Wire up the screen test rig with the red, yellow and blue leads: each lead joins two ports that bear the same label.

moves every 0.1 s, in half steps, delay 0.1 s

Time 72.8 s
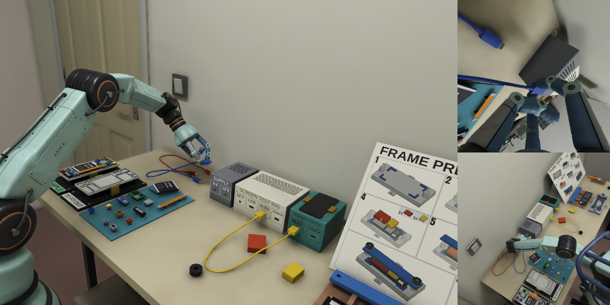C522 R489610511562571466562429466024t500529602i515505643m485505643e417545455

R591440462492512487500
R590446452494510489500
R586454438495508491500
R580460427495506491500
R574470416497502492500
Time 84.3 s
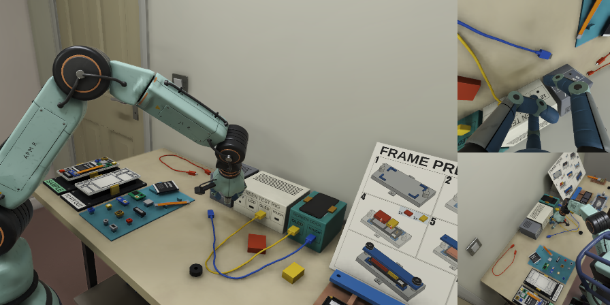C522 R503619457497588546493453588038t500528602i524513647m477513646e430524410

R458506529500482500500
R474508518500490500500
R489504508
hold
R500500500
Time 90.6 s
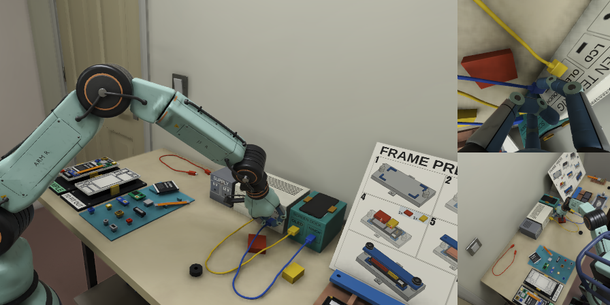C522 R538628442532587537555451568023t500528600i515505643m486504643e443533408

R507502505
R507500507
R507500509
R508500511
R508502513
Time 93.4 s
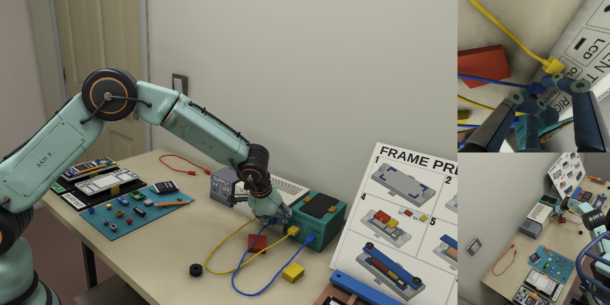C522 R540629444532587537555451568038t500528602i524511643m476510643e444534409

Ri498501502m502501502
Ri499501502m501501502
hold
hold
hold
R495486495
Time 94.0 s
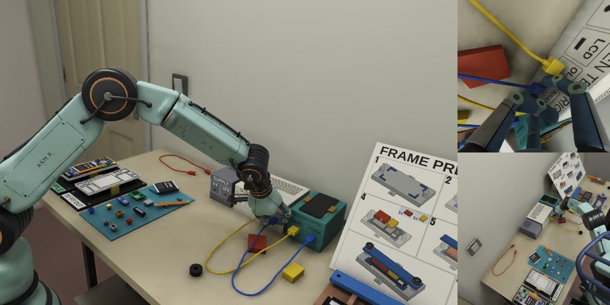C522 R540629444532587537555451568036t500528602i522513646m478512646e444534409

R487472492500500502500
R471456498497502505500
R457448513493504509500
R437450540494512511500
R423460562492522513500
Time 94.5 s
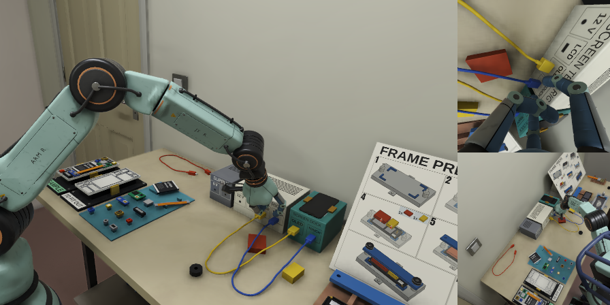C522 R532619445529590534559456568036t500528603i522513646m478512646e435527409

R416464574490526514500
R418468575490526514500
R421470579492530513500
R426472584492532513500
R431476593492532513500
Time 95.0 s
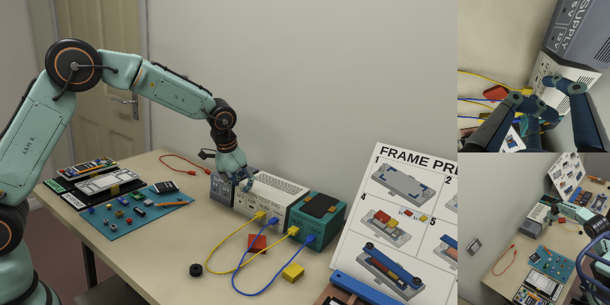C522 R510609465525595519579469553036t500528602i522513646m478512646e421521416

R440482600492532511500
R447490605493534509500
R450494607493534507500
R452502607495536507500
R452512607496536503500
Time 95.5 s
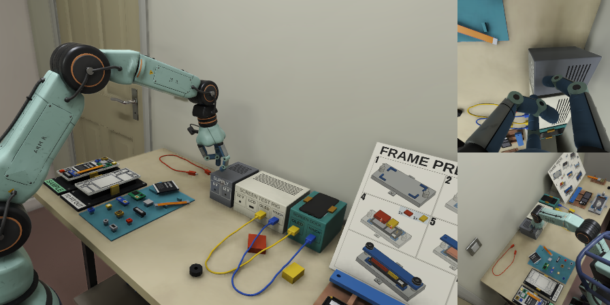C522 R494606492520598504594480527036t500528602i522513646m478512646e422528431

R453526602498536498500
R452538598501538494500
R450544595502538490500
R446542593504536485500
R439538592501534482500
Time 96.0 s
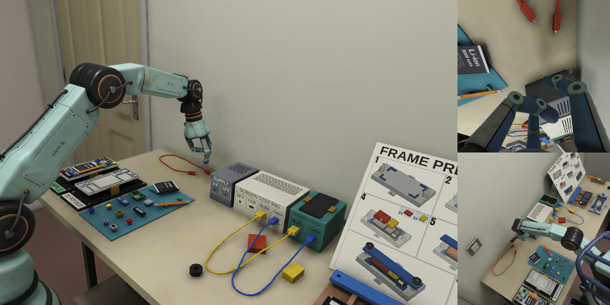C522 R480614519524597495597475493036t500528603i521513646m478512646e421542451

R439536588501532480500
R448542573499526480500
R463546548499516482500
R480544525500508488500
R493532509499504494500
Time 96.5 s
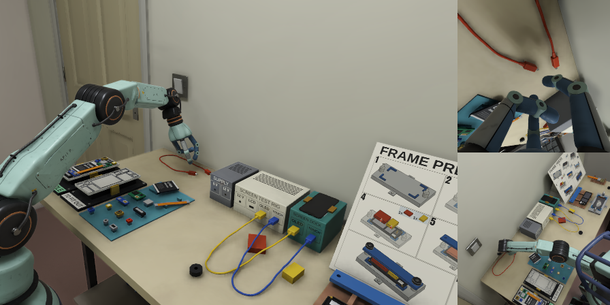C522 R467626538539591487587459472036t500528603i521513646m478512646e414557466

R500518500
R500506500
hold
hold
hold
hold
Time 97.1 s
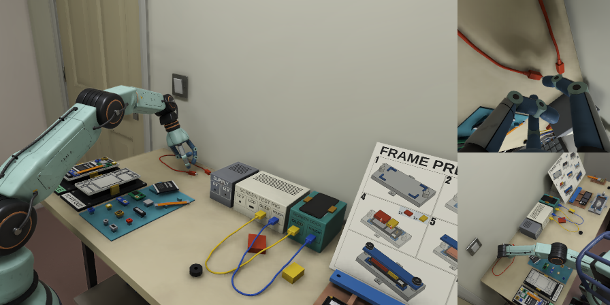C522 R467629538540591486586458471036t500528602i521513646m478512646e414558466

R500510502500496500500
R501520506500494500500
R501530508500494500500
R501534508
R501530504500498500500
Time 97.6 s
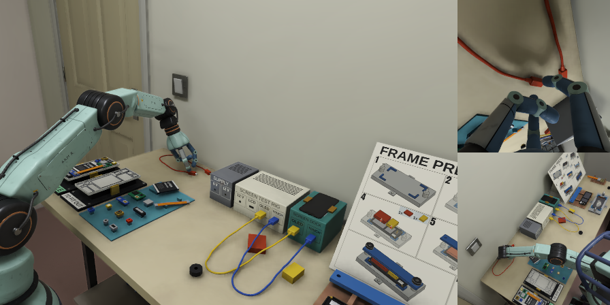C522 R467635540541591487587457474036t500528602i521513646m478512646e414560467

R500522502
hold
hold
hold
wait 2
Ri494496501m506497501
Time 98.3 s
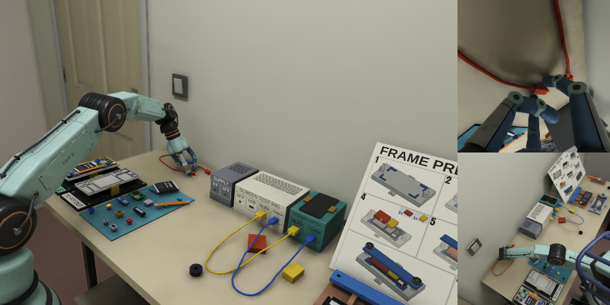C522 R467638540541591488587457475036t500528602i521513646m478512646e414561468

Ri487492494m513493494
Ri487492494m513492494
Ri487493493m513493493
Ri487494492m513494492
Ri486496492m514496492
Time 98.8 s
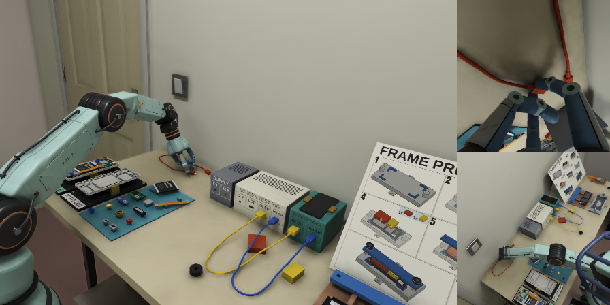C522 R467638540541591488587457475020t500528603i512504642m487504642e414561468

Ri487498493
Rt500500498m513499494
Rt500500497
hold
hold
hold
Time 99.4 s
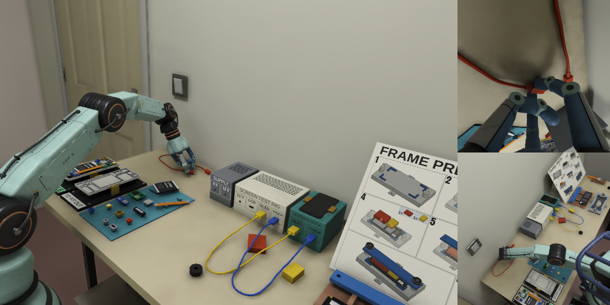C522 R467638540541591488587457475020t500528600i512503642m487504642e414561468

R500486498499500494500
R501466496496500486500
R509444491495498483500
R519428481495500481500
R532412469493500481500
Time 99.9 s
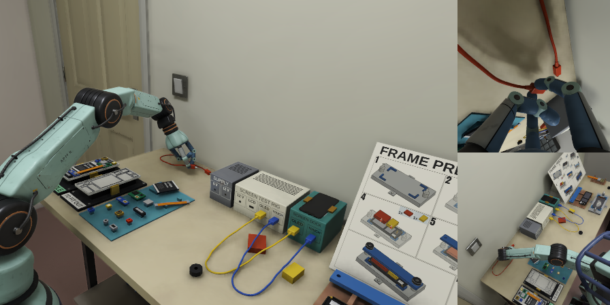C522 R470626538551585485581447476020t500528600i512503642m487504642e412556466

R539404462493500481500
R542400459495500481500
R544398457495500483500
R544402455496500484500
R547402452494500485500
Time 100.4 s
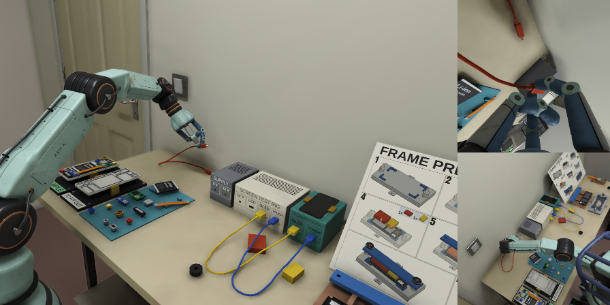C522 R482599526565574482571433479020t500528599i512503642m487504642e412543456

R548406446494500485500
R547412440496500486500
R549414434496500488500
R550420428496500488500
R549428422496500488500
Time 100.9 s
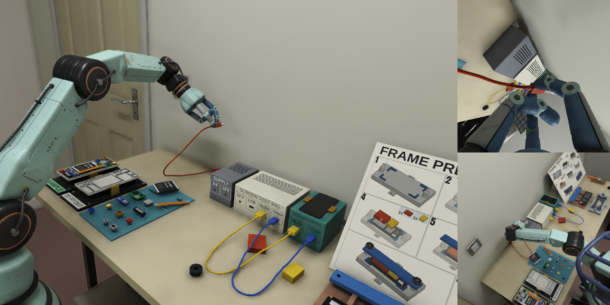C522 R495574509573565480563424483020t500528600i512503642m487504642e413531443

R548434416497498490500
R549442408499498494500
R548450402499498494500
R545458398497498494500
R543464396497496496500
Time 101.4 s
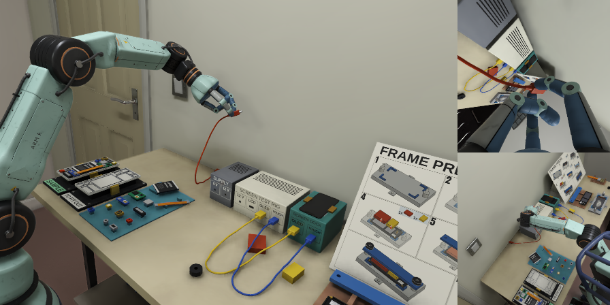C522 R509559483578560480558420485020t500528599i512503642m487504642e410520425

R540468393499494496500
R535472387499490496500
R529482384500486498500
R523492383500482500500
R514502382500474500500
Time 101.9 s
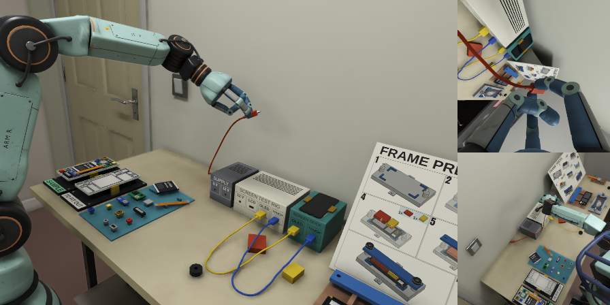C522 R518553452581558489557418492020t500528600i512503642m487504642e400512406

R504512382500470500500
R498516395500470500500
R499514417500474500500
R501512441498482500500
R502510461498490500500
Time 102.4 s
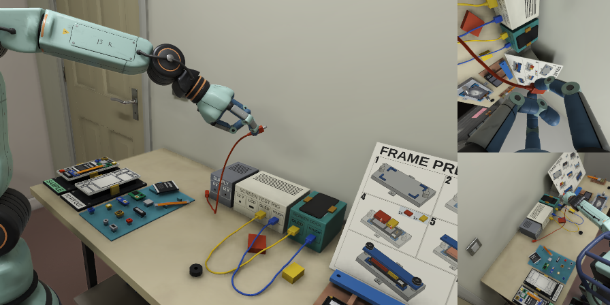C522 R519557427581558510557418507020t500528599i512503642m487504642e385509398

R501506482
R499502496500498500500
hold
hold
hold
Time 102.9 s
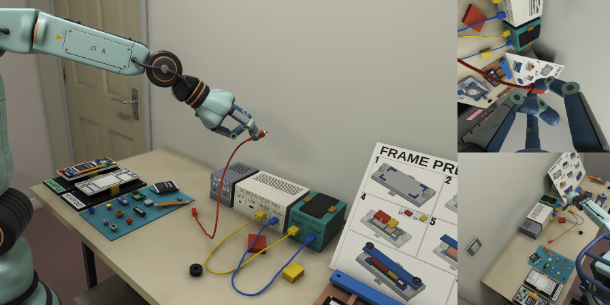C522 R519558425581557512557418508020t500528600i512503642m487504642e385509398

hold
hold
R497514507499494504500
R492530513498488510500
R487552522496480517500
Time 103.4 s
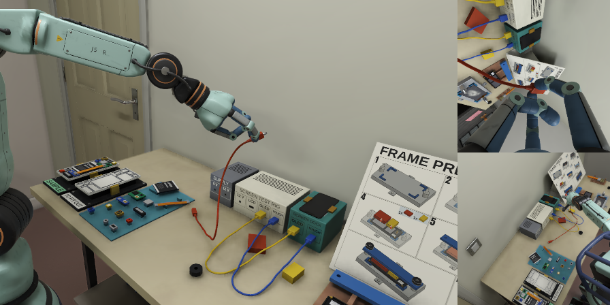C522 R518561427578560515559420511020t500528599i512503642m487504642e386509399

R482570529493470523500
R479586538490464528500
R477598546488462528500
R473604551488462526500
R472606553488462524500
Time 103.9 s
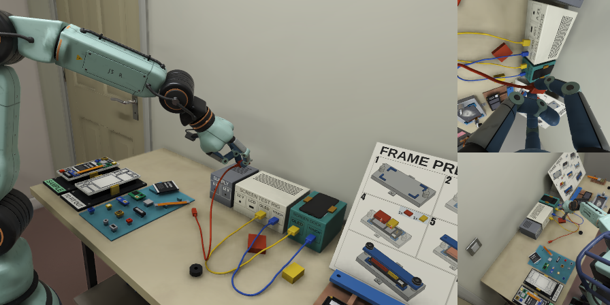C522 R511586438555578529568438539020t500528600i512503642m487504642e397510401

R472606553489464520500
R472602555490466516500
R475602559492470511500
R483598559491474509500
R496584555493480507500
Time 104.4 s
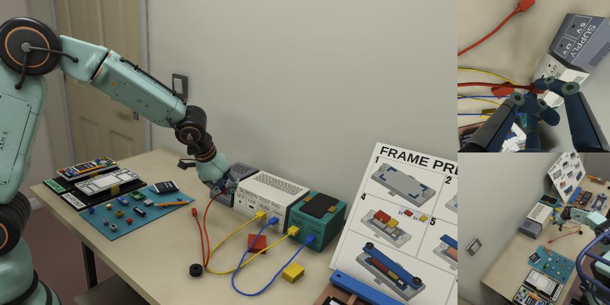C522 R504614454533588534560452564020t500528599i512503642m487504642e413515408

R508568549497486505500
R516546538
R516528524
R510512511
hold
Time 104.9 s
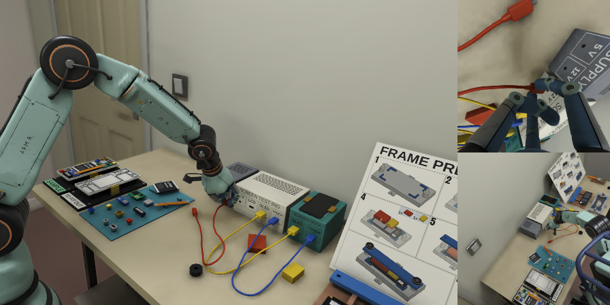C522 R507626463529589535557455568020t500528600i512503642m487504642e423521413

R500498500
hold
hold
R504502501
R507502503500502500500
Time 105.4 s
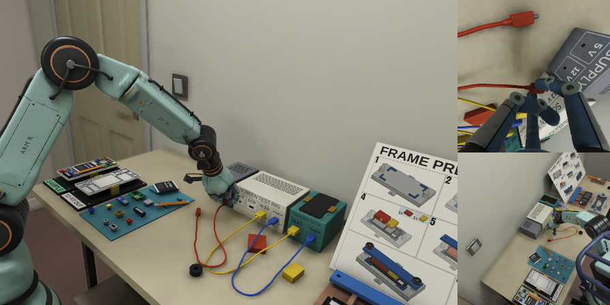C522 R507626463529589535557454568020t500528599i512503642m487504642e423521413

R509504503500504500500
R511506504500504500500
R511506504
R513506504500502500500
R513506504
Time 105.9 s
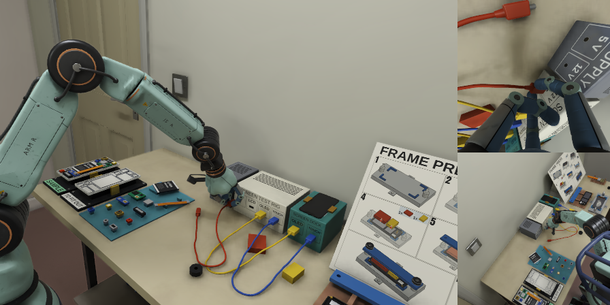C522 R510627464530589534559455567020t500528600i512503642m487504642e425523415

R509506505
R509504505
R509504503
R507502505
R507500507
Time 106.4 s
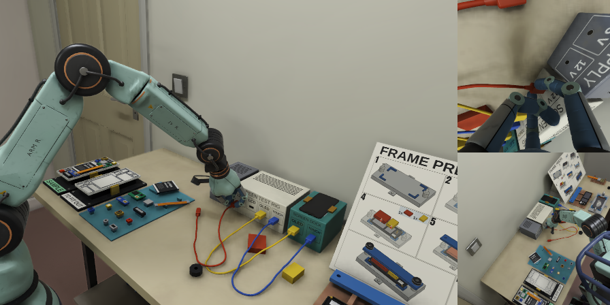C522 R512629465530589534559455567020t500528599i512503642m487504642e427524416

R507500509
R508502513
R508502513
R510502513
R512502514
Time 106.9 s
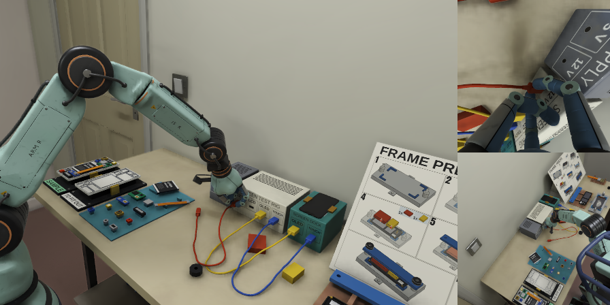C522 R514628467530589534559455567019t500528600i512499640m487500640e429525417

R513502516
R513502518
R513504518
hold
hold
